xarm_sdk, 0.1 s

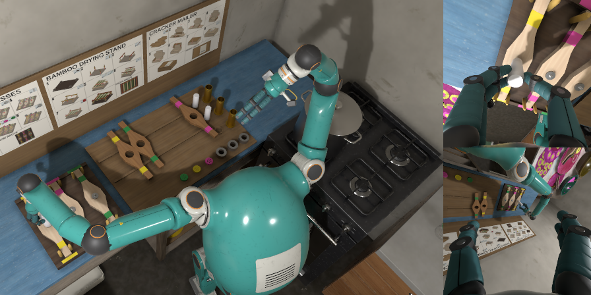R 182 37 636, 0 67 -75, -64 58 51, 126, tips 0 -75 146, 12 74 147, -12 74 147. L 301 706 120, -1 3 -100, 58 -81 -3, 18, tips 0 18 145, 12 -17 146, -12 -18 146. Base. Camera -447 534 1600, 46 -32 -83, -39 -91 13
right.set_servo_cartesian([182.1, 37.1, 635.9, 145.6, 25.2, -148.3])
right.set_gripper_position(850)
right.move_thumb(0.0, -74.9, 145.6)
right.move_index(11.5, 73.7, 146.7)
right.move_middle(-11.5, 73.7, 146.7)
left.set_servo_cartesian([300.6, 706.1, 120.1, -178.5, -0.7, 35.8])
left.set_gripper_position(120)
left.move_thumb(0.0, 17.7, 145.3)
left.move_index(11.5, -16.8, 146.3)
left.move_middle(-11.5, -17.7, 146.3)
base.move(0.0, 0.0, 0.0)

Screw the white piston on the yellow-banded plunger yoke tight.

right.set_servo_cartesian([181.6, 37.0, 635.8, 145.6, 25.3, -148.3])
right.move_index(11.5, 73.6, 146.8)
right.move_middle(-11.5, 73.6, 146.8)
left.set_servo_cartesian([297.8, 706.2, 119.6, -178.4, -0.6, 6.5])
left.set_gripper_position(19)
left.move_thumb(0.0, 0.4, 138.0)
left.move_index(11.5, -4.6, 142.0)
left.move_middle(-11.5, -5.0, 142.1)
base.move(-0.1, 0.0, 0.0)
